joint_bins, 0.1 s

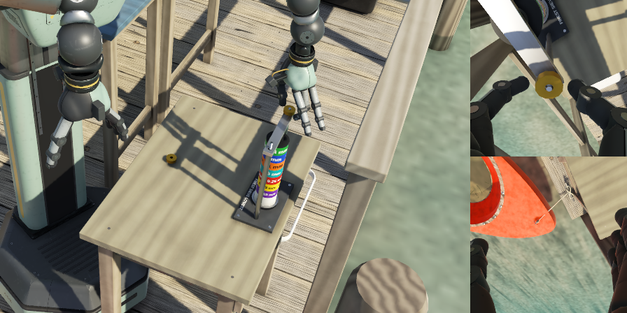R joints -40 141 55 108 -79 35 60, 497 -244 433, 0 0 -100, 0 100 0, 126, tips 0 -75 145, 23 74 147, 0 74 147, -23 74 147. L joints 117 44 -123 96 -75 17 127, 557 309 285, 0 0 -100, -98 19 0, 40, tips 0 30 145, 23 -103 129, 0 -28 146, -23 -99 132. Torso joints 791. Base. Camera 1297 -751 1334, -46 55 -70, 69 72 11

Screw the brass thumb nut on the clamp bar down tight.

128 128 128 128 128 128 128 255 128 128 128 128 128 128 128 128 128 128 128 128 125 129 134 128 124 125 163 82 128 128 128 128 128 128 128 128 128 128 128 128 128 128 128 128
